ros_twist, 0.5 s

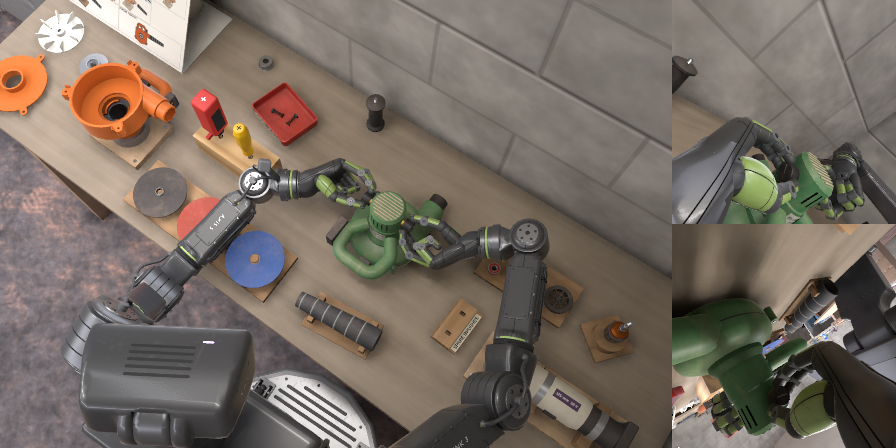R 520 -43 146, 9 100 0, -87 7 -49, 17, tips 15 30 124, 24 62 125, 6 62 125, -10 43 56, -22 42 51. L 527 68 146, -9 -100 0, -100 9 -4, 16, tips 15 -31 124, 24 -62 125, 6 -63 125, -10 -43 56, -22 -42 51. Base. Camera 93 -218 1363, 27 23 -93, 54 -84 -5

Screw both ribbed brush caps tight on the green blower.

right_twist: {linear: {x: -0.001, y: 0.000, z: -0.002}, angular: {x: -0.02, y: -0.14, z: 0.00}}
right_gripper: {position: 0.025}
right_thumb: {thumb_x: -0.001, thumb_y: -0.023, thumb_z: 0.003}
right_index: {index_x: 0.002, index_y: 0.021, index_z: 0.003}
right_middle: {middle_x: 0.000, middle_y: 0.019, middle_z: 0.002}
right_ring: {ring_x: 0.000, ring_y: 0.000, ring_z: -0.003}
right_little: {little_x: -0.001, little_y: 0.001, little_z: -0.002}
left_twist: {linear: {x: 0.001, y: 0.000, z: 0.000}, angular: {x: 0.01, y: 0.16, z: 0.00}}
left_gripper: {position: 0.024}
left_thumb: {thumb_x: 0.000, thumb_y: 0.031, thumb_z: 0.006}
left_index: {index_x: 0.002, index_y: -0.023, index_z: 0.004}
left_middle: {middle_x: 0.000, middle_y: -0.021, middle_z: 0.004}
left_ring: {ring_x: 0.000, ring_y: 0.000, ring_z: 0.000}
left_little: {little_x: 0.000, little_y: 0.000, little_z: 0.000}
cmd_vel: {linear: {x: 0.000, y: 0.000}, angular: {z: 0.000}}
